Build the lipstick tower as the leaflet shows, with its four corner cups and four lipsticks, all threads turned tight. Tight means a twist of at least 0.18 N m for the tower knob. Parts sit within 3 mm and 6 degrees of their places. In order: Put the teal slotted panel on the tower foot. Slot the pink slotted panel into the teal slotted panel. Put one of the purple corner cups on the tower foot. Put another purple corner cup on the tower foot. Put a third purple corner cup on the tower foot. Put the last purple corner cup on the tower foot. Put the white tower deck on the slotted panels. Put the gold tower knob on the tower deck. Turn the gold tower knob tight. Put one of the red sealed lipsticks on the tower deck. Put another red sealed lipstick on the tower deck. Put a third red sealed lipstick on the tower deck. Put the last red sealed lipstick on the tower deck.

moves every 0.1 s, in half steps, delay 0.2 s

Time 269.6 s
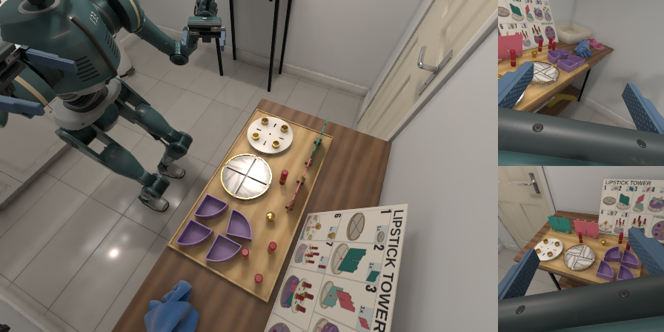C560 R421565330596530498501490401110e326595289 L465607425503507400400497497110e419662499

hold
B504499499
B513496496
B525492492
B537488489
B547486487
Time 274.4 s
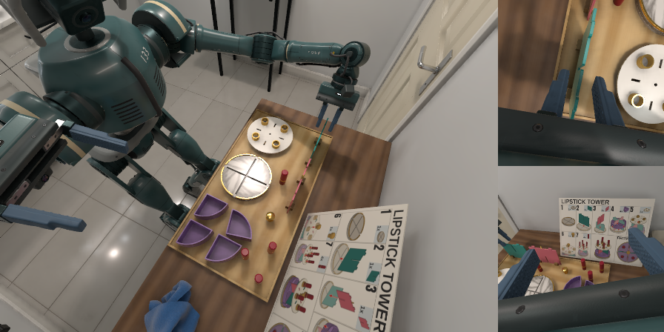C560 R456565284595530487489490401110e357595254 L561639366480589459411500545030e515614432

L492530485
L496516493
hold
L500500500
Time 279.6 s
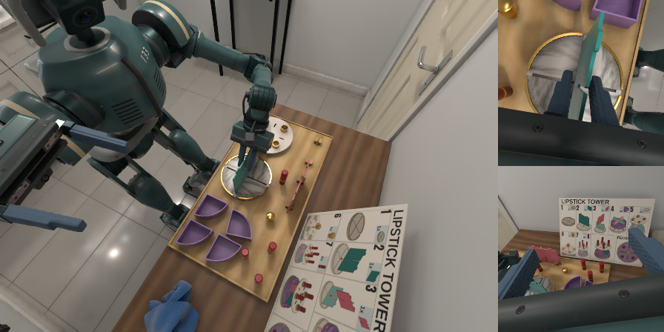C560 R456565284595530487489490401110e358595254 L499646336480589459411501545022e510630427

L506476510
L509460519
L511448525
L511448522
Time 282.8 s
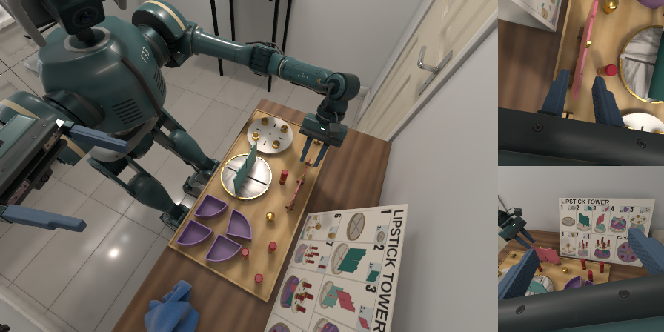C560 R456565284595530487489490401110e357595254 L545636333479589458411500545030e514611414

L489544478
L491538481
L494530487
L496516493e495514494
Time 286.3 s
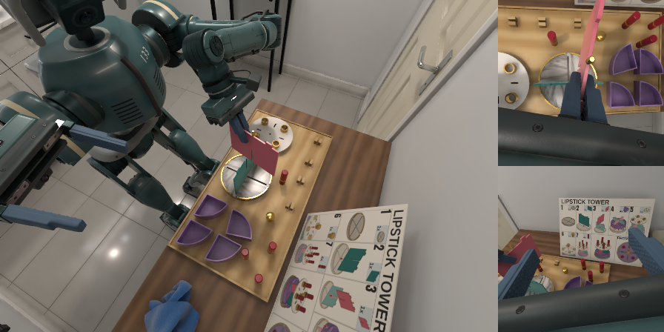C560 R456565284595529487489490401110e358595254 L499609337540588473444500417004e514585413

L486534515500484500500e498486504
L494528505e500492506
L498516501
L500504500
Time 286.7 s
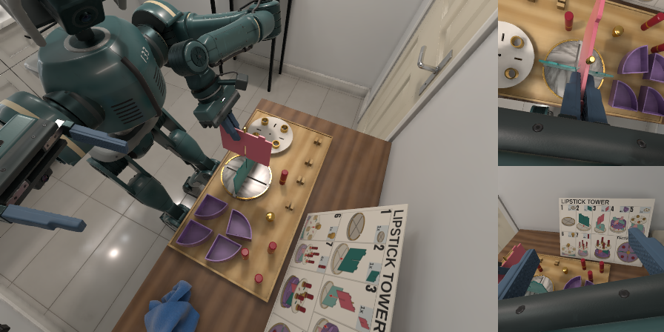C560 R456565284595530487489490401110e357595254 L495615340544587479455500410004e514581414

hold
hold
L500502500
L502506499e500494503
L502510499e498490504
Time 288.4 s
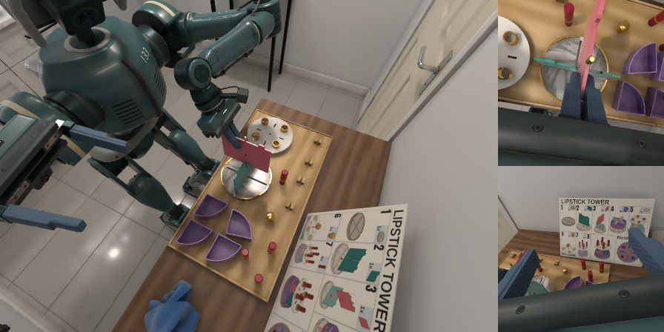C560 R456565283595530487489490401110e357594254 L496623340543588479455500411004e514580415

L500512500
L500510500
L500510500
L498510501
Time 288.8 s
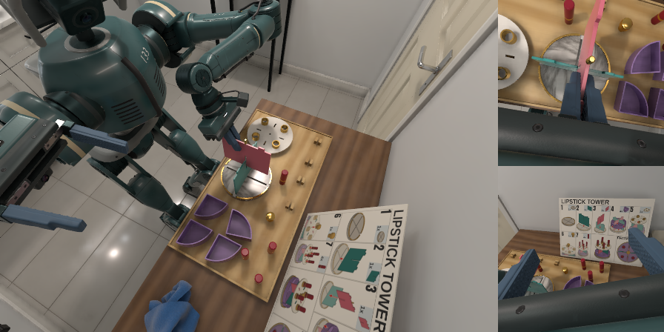C560 R456565284595530487489490401110e357594254 L496626340543588479455500411004e514582415

L498512501
L500512500
L500512500
L500510500
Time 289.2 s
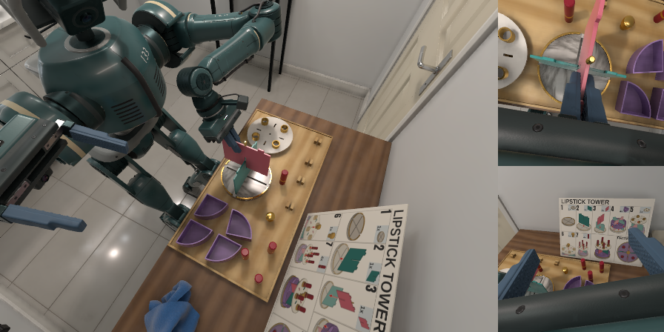C560 R456565284595530487489490401110e357594254 L496629340543588479455500411004e514583415

L500510500
L500510500
L500512500
L500512500
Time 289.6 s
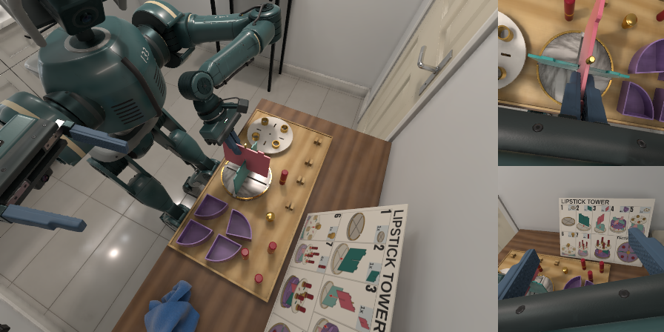C560 R456565283595530487489490401110e357594254 L496631340543588479455500411004e515584415

L500512500
L500510500
L500510500
L500510500
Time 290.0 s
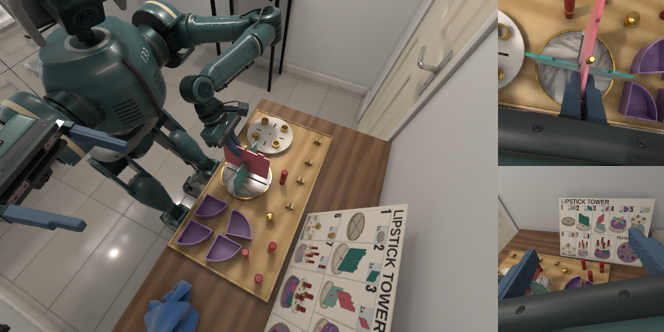C560 R456565283595530487489490401110e357594254 L496634340543588479455500411004e515586415

L500512500
L500512500
L498512501
L498510501
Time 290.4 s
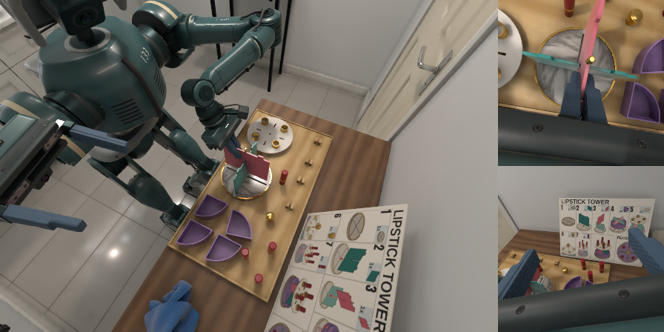C560 R456565284595530487489490401110e357594254 L496636340543588478455500411004e515587414

L500510500
L500510500
L500512500
L500512500
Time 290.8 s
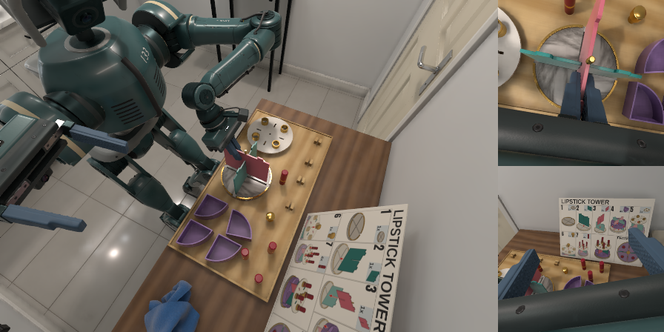C560 R456565283595530487489490401110e357594254 L496639340543588478455500411004e515588414

L500510500
L500510500
L500512500
L500512500
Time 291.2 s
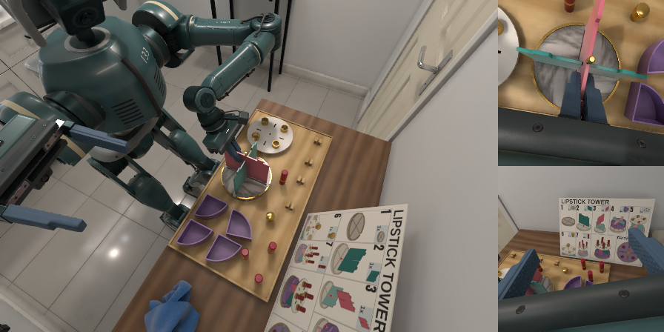C560 R456565283595530487489490401110e357594254 L496641340543588478455500411004e515590414

L500510500
L500510500
L500510500
L500512500
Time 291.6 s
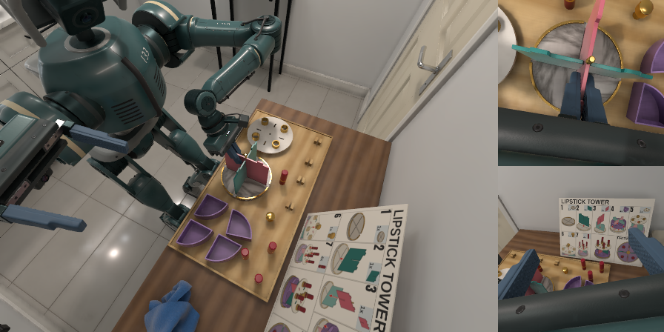C560 R456565283595530487489490401110e357594254 L496644340543588478455500411004e515592414

L500510500
hold
hold
L500502500500500500518
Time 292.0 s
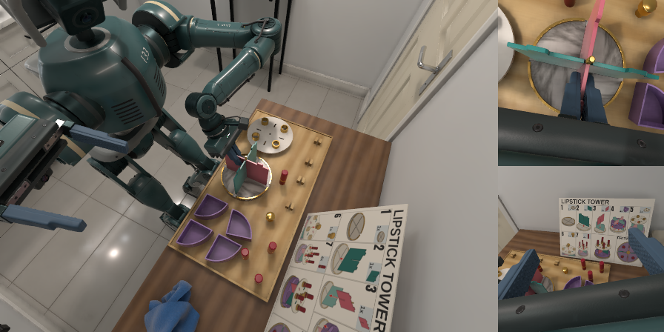C560 R456565284595530487489490401110e357594254 L496646340543587478455500411004e515593414

hold
hold
hold
hold
hold
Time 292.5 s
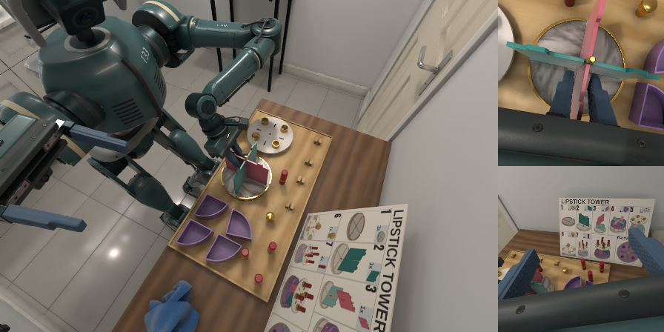C560 R456565283595530487489490401110e357594254 L496646340543587478455500411022e515593414

L497494500
L490480504
L483466507
L476452513e497466500
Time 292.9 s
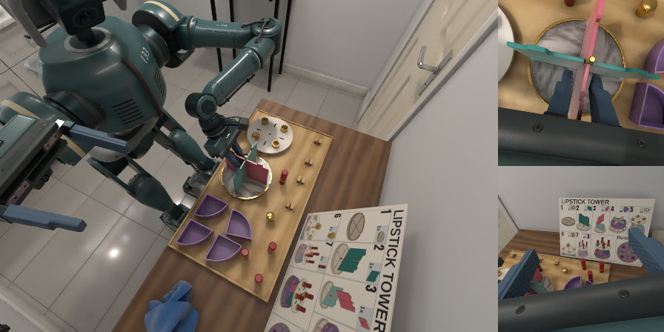C560 R456565284595530487489490401110e357594254 L495645340543588478455500411022e515592414

L475448511
L479458510
L487474506
L494488502
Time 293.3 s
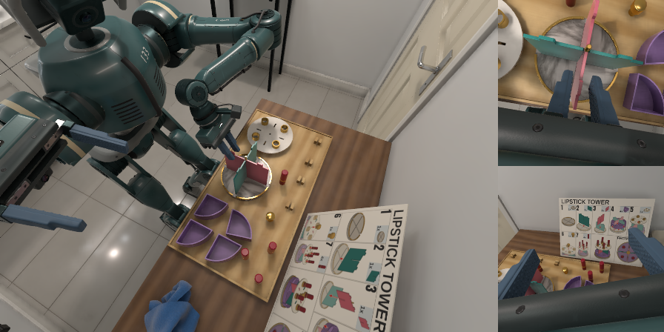C560 R456565284595529487489490401110e357595254 L491636342544587478455500411022e515587413

hold
L500500500
hold
L500496497500502500493
L504486489501506502500
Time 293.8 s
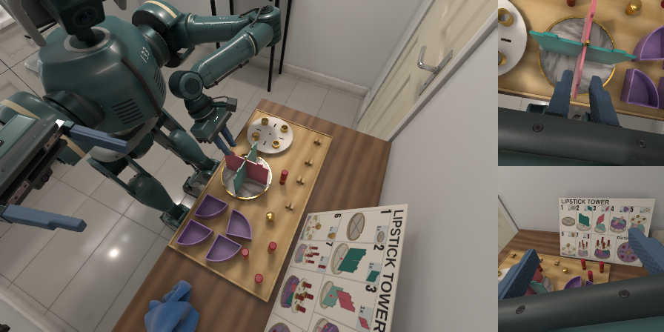C560 R456565284595530487489490401110e357595254 L489633343543587478455500411022e514585413

L507478475503514503500
L515482447504530505500
L524490424507544505500
L527502413508552506500
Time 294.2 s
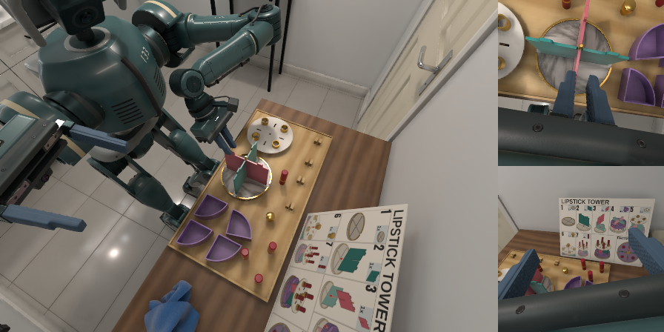C560 R456565284595530487489490401110e357595254 L490630341541588477451501413015e514584413

L527510407508556506500
L527518407508556506500
L527524410507554505500
L527534413507552505500
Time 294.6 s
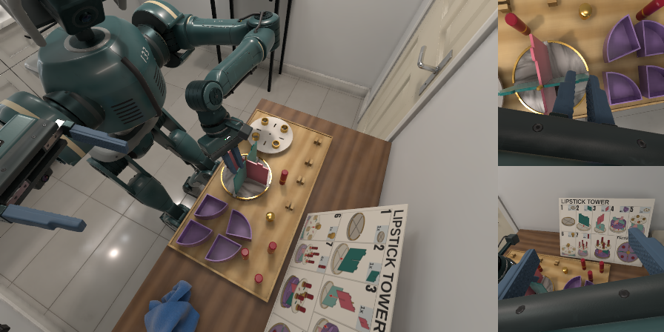C560 R456565284595530487489490401110e357594254 L495630322527592471423503437015e513586406

L524544418507548505500
L519556428504540505500
L517564440503532503500
L511564458503522503500
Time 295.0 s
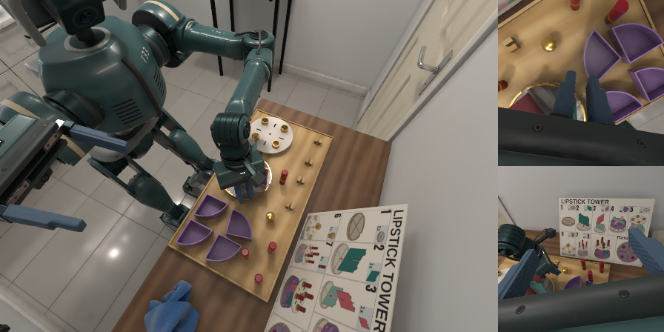C560 R456565284595530487489490401110e357594254 L500637303511595470404502471015e509592394

L507558475501512502500
L504544486
L502528493499502498500
L500512497
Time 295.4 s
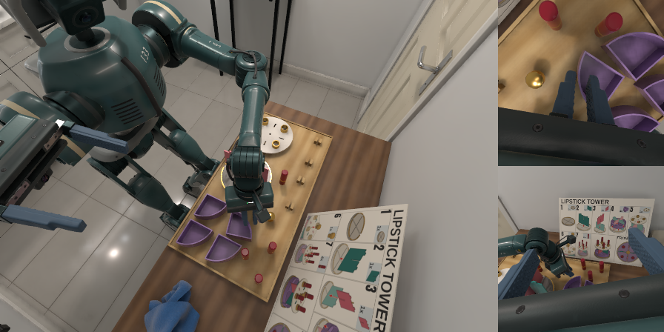C560 R456565283595530487489490401110e357594254 L503650294503596472401500488015e504600385

L500504500
hold
hold
L500512497
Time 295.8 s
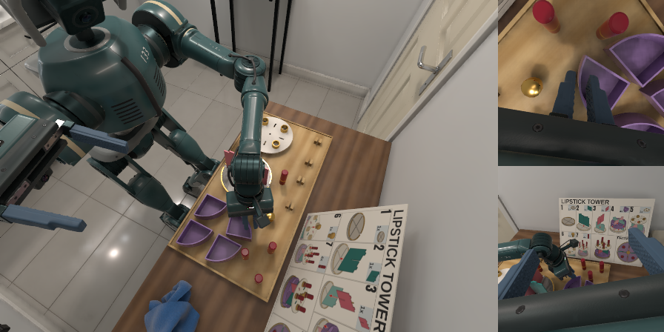C560 R456565284595530487489490401110e357595254 L503653293504596471401500489015e503602384

L499526493
L501534489
L501534489
L501532492
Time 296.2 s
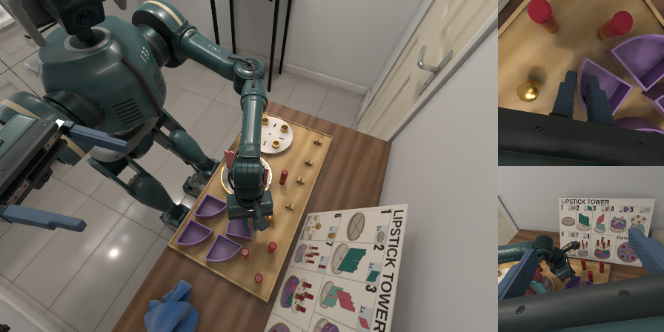C560 R456565284595530487489490401110e357595254 L503657291503596471401500489015e503603384

L502524493
hold
hold
L500500500
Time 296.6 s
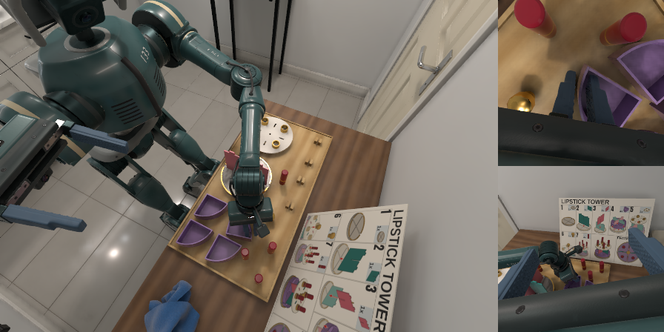C560 R456565283595530487489490401110e357595254 L503663290503596471401500489015e500607381

L500500500500500500485
hold
hold
hold
hold
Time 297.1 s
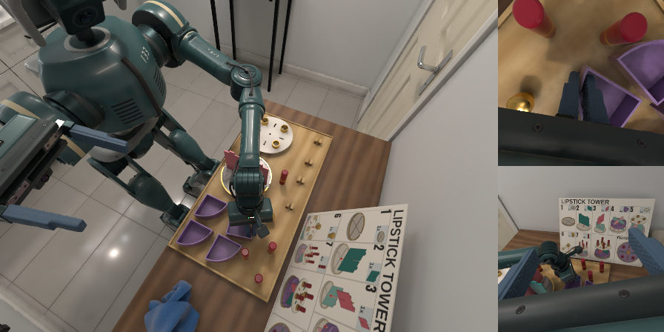C560 R456565284595530487489490401110e357595254 L503663290503596471401500489004e500607381

hold
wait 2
L500482500
L501460502
L505436503
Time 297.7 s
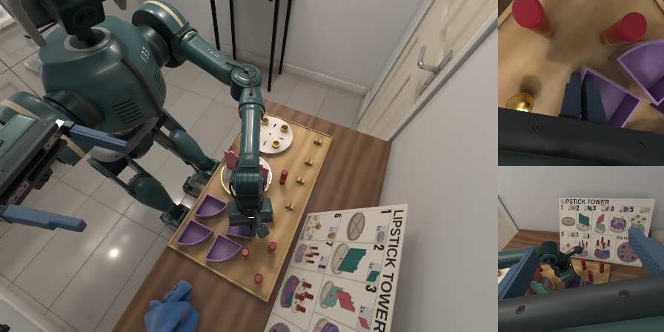C560 R456565283595530487489490401110e357595254 L503662290503596471401500489004e501606381

L512416508
L522408516501504502500
L535410525501506502500
L550422536500506500500
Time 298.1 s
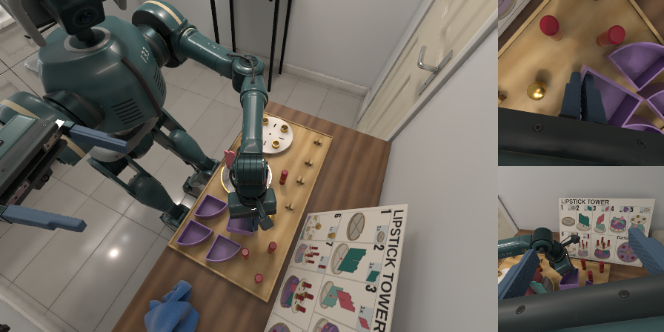C560 R456565283595530487489490401110e357595254 L505648291504596471401501489004e502600382

L561432545498508501500
L564446555500510503500
L565454562500512503500
L553456570498512501500
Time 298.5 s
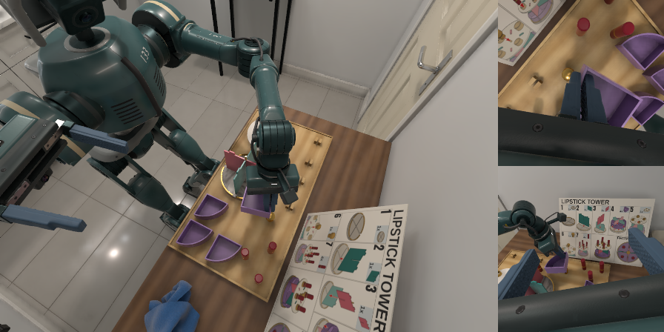C560 R456565284595530487489490401110e357595254 L516631299501596471400500495004e506592389

L539454581500512500500
L521454588500512500500
L507464590500512503500
L492500582500512503500
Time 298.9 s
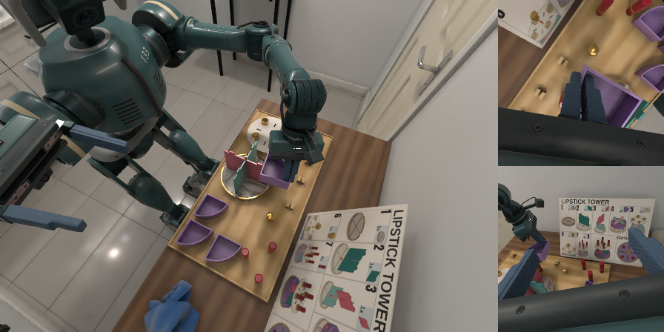C560 R456565284595530487489490401110e357595254 L527621316498595470400499504004e512589402

L481544572501510502500
L478578548501508502500
L478596527
L479602513
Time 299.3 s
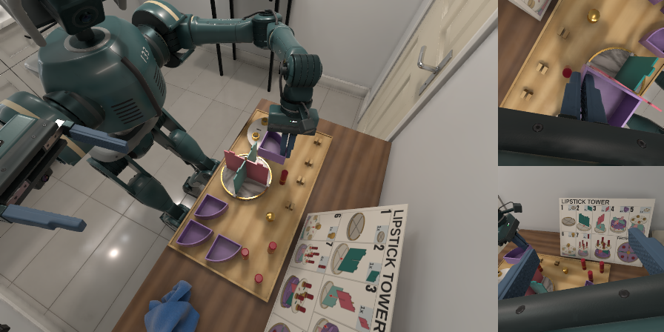C560 R456565284595529487489490401110e358595254 L525624333495595470401499512004e516591420

L481598506501502502500
L484586500
L489572499
L492552499
